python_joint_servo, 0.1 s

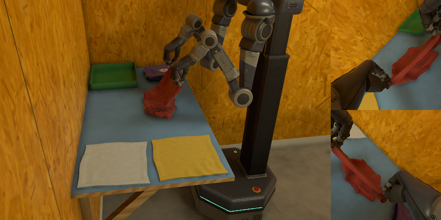R joints -24 18 -8 127 -12 -107 15, 393 -51 980, 3 1 -100, 98 19 3, 0, tips 10 46 123, 18 54 126, 2 56 126, -12 48 122, -28 50 109. L joints 24 14 -29 133 10 -106 1, 394 166 978, 3 0 -100, -98 19 -3, 0, tips 15 -40 126, 21 -53 127, 5 -53 125, -13 -47 122, -27 -49 109. Torso joints 600. Base. Camera 641 1411 1564, -12 -86 -50, -99 15 -1
right.servo_j([-0.423, 0.311, -0.144, 2.209, -0.204, -1.872, 0.259])
right.gripper.move(0.000)
right.move_thumb(0.010, 0.046, 0.123)
right.move_index(0.018, 0.054, 0.126)
right.move_middle(0.002, 0.056, 0.126)
right.move_ring(-0.012, 0.048, 0.122)
right.move_little(-0.028, 0.050, 0.109)
left.servo_j([0.427, 0.248, -0.500, 2.324, 0.180, -1.858, 0.019])
left.gripper.move(0.000)
left.move_thumb(0.015, -0.040, 0.126)
left.move_index(0.021, -0.053, 0.127)
left.move_middle(0.005, -0.053, 0.125)
left.move_ring(-0.013, -0.047, 0.122)
left.move_little(-0.027, -0.049, 0.109)
torso.move(0.600)
base.move(0.000, 0.000, 0.000)

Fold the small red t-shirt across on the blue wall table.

right.servo_j([-0.446, 0.391, -0.088, 2.173, -0.204, -1.902, 0.223])
right.move_thumb(0.019, 0.074, 0.108)
right.move_index(0.020, 0.036, 0.118)
right.move_middle(0.004, 0.047, 0.121)
left.servo_j([0.405, 0.348, -0.484, 2.290, 0.214, -1.892, 0.068])
left.move_thumb(0.019, -0.078, 0.107)
left.move_index(0.019, -0.032, 0.117)
left.move_middle(0.005, -0.043, 0.120)
left.move_ring(-0.013, -0.048, 0.122)
